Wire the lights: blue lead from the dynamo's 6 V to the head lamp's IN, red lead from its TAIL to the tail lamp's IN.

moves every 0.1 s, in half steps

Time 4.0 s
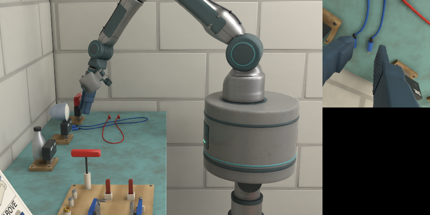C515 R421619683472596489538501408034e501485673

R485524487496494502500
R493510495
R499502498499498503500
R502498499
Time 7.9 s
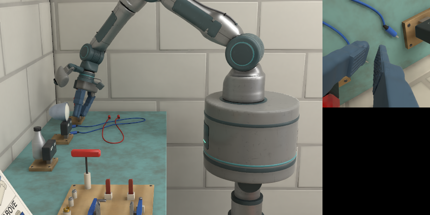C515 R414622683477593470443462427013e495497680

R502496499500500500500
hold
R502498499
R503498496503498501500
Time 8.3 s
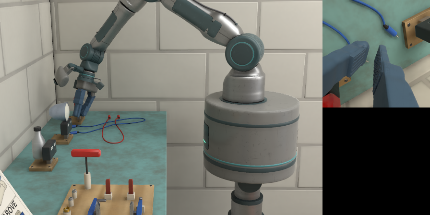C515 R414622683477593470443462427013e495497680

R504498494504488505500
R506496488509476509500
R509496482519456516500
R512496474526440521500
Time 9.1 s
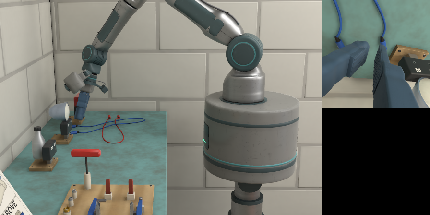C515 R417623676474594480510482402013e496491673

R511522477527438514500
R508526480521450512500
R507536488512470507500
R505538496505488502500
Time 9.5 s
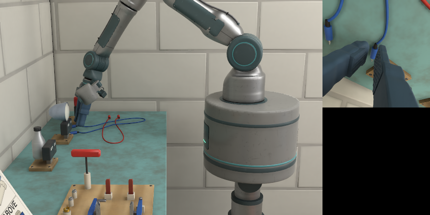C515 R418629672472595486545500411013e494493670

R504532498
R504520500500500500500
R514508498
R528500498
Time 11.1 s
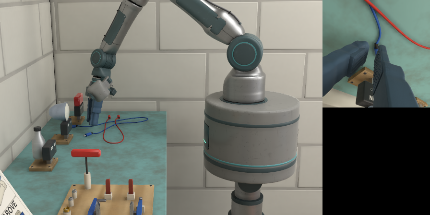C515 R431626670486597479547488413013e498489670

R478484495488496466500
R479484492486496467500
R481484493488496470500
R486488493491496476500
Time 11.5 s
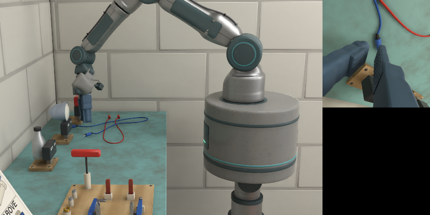C515 R426623669509595471545470416013e490499672

R491490495493498486500
R494494496496500491500
hold
hold
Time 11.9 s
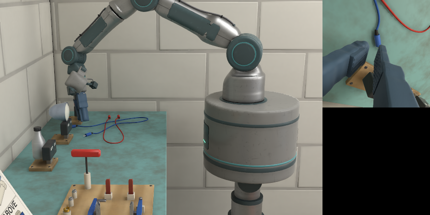C515 R424622668517593467543463417013e487505673

hold
R505502497500492500500
R511508495500482500500
R514514491500474500500
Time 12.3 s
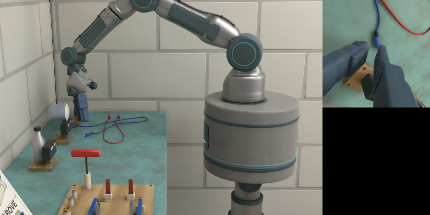C515 R425623668519593468547463420013e487505672

R515518490501468502500
R517518490501466502500
R520518491500466500500
R518518491499468498500
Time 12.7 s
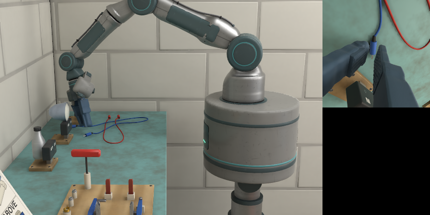C515 R428627666525593474565464433013e485508670

R516518492499470498500
R512522492500476500500
R509524496500484500500
R507524497500492500500
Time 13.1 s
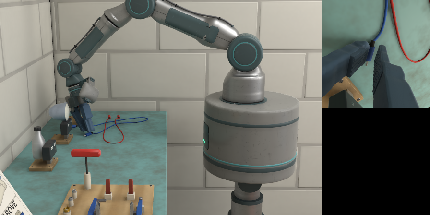C515 R430632665530593478575463446013e483511668

R504522498
R502514499
R502508499500500500500
R502506499
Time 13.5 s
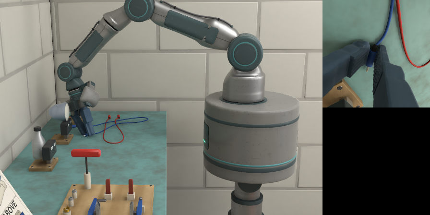C515 R430636665530593479576463447012e482513668

hold
R504504498499500498488
hold
hold
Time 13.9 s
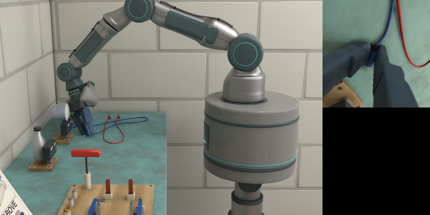C515 R430636665531593479576463447009e482514668

R504504498500500500500
hold
hold
hold
hold
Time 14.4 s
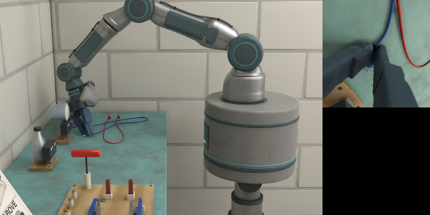C515 R430636665531593478576463447008e482514668

R504486498501502502500
R504466494503506507500
R502440477510514515500
R505426455513524523500
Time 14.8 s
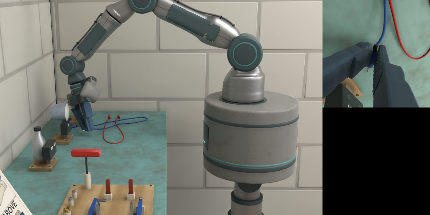C515 R430628662522596481575471440008e485506666

R506436429515532531500
R507454408515536535500
R509468398513536536500
R508470396508536536500
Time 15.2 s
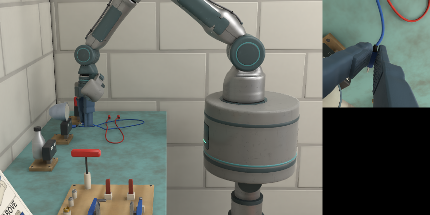C515 R431619643494599489561495421008e498486653

R511476397503538530500
R512482395499540521500
R513494394496540511500
R515502393494538501500
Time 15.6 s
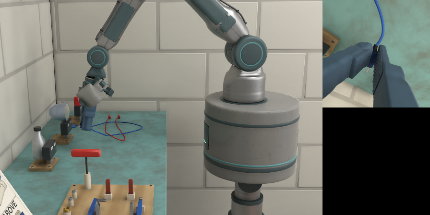C515 R434617621479598493537501407008e505479640

R518510394489538492500
R516516395488538484500
R511520397488538479500
R498524403489534477500
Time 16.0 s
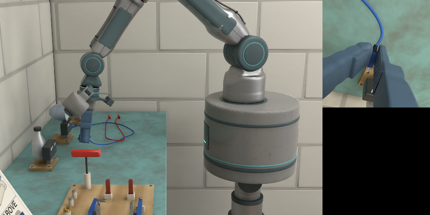C515 R436621599489599491510492401008e503484628

R474522428490526478500
R454518460493516481500
R456510486497506488500
R468504498497502495500
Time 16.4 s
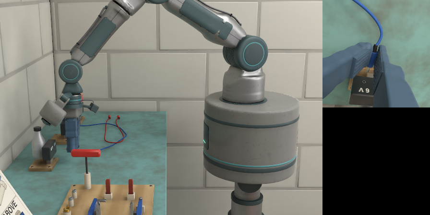C515 R427625591499599488499488401008e495496623

R486498502
R497498504
hold
hold
hold
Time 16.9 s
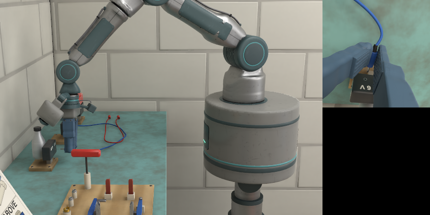C515 R426625591499599488498487401008e494498624

hold
R502496504
hold
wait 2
R501498502
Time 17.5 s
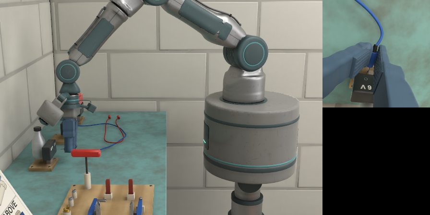C515 R426625591499599488498487401008e494498624

R496498502
R492498502
R491498500
R492498502
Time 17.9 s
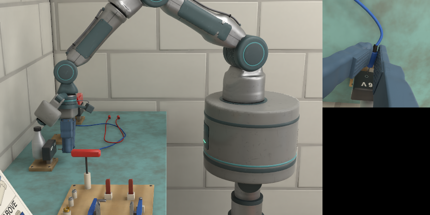C515 R424625591499599488498488401008e493499624

R492498502
R492496502
R492498502
R492496502
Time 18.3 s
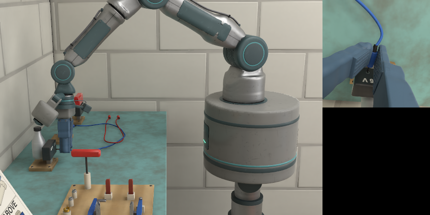C515 R422625591499599488498488401008e492500624

R492496502
R491496500
R488496503500500500500
R487496502
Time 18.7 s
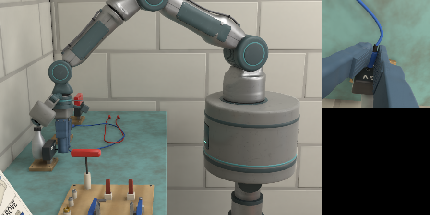C515 R420625591500599488499488401008e491502624

R486496502
R486496502
R484498503
R481498502
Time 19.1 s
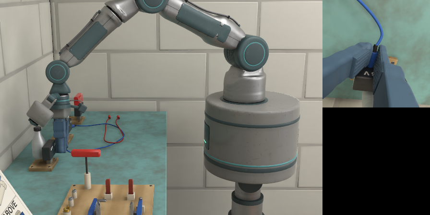C515 R418625591500599488498488401008e490504624

hold
hold
R495496503
R499496503
hold
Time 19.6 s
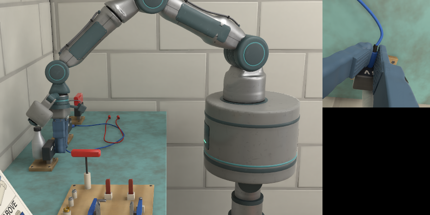C515 R418625591500599488499488401008e490504624

hold
R502496504
R504496503
hold
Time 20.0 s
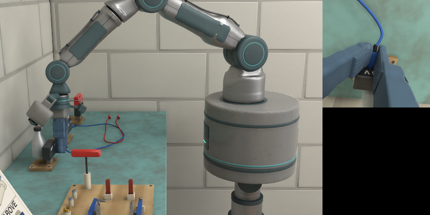C515 R418625591500599487499487401008e490503624

hold
hold
hold
hold
R504496503500500500510
R504496503500500500506
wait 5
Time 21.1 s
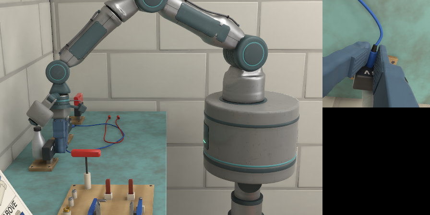C515 R419625591500599487499487401014e490503624

hold
R503488501
R504472500
R522454500502504504500
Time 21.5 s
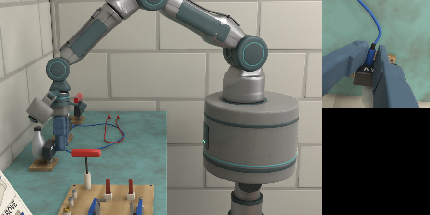C515 R419622591500599488499488401014e491501624

R550442503503510512500
R561444526503514516500
R549458565504514518500
R524474597504514518500
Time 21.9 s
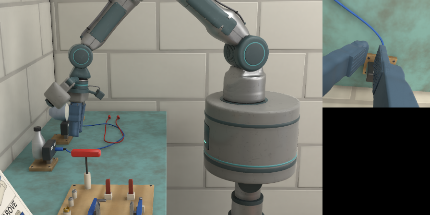C515 R429613599487599491491490401014e502485627

R505482608505514515500
R499484609504514513500
R497486610504512513500
R497490610503512512500
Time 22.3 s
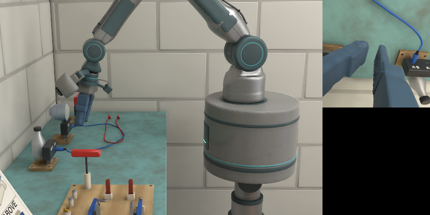C515 R429610622476597495482490402014e507478637

R495494611503512512500
R491500611503514510500
R489504612503514507500
R486510611505514506500
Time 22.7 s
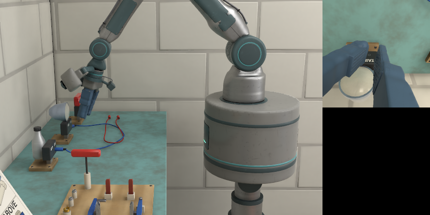C515 R427611644470595499474490404014e508476648

R486516609506514504500
R484520605505516502500
R481524604506516499500
R479528603506514499500
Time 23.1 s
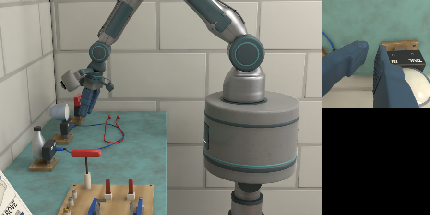C515 R423615666470595505464493407014e504480657

R479530603506514499500
R478532602506516499500
R479532599508516498500
R481532591508514498500
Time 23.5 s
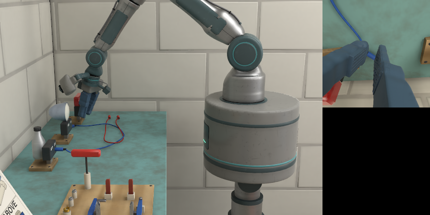C515 R418623687472595512454497411014e498487667

R483532579506512499500
R487536555504508500500
R492540530
R498538510502502499500
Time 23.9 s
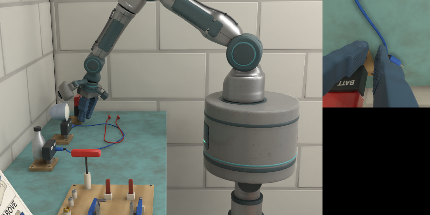C515 R416631697473595515450499413014e493495673

R503528501
R502514499
R502504499501500502500
hold
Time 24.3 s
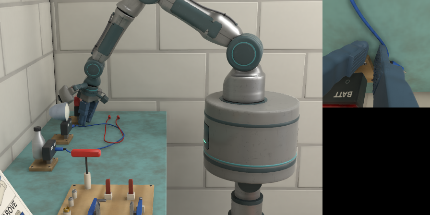C515 R416634698473595515449500414014e491498674

hold
R515500495
R529500491
R547502487499500498500
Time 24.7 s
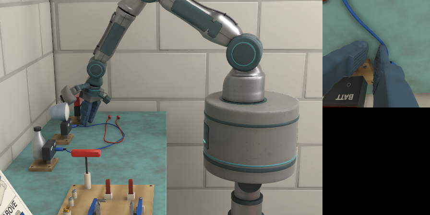C515 R419634697473595515449499414014e492497673

R554502483498500496500
R559502480497498495500
R559502474498496492500
R556502469497494490500
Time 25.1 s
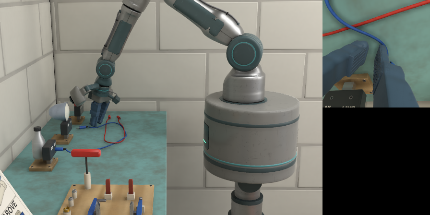C515 R430634692476596513451500413014e495492672

R553502462495492489500
R546502458495490489500
R541502456495490489500
R530502461495490489500
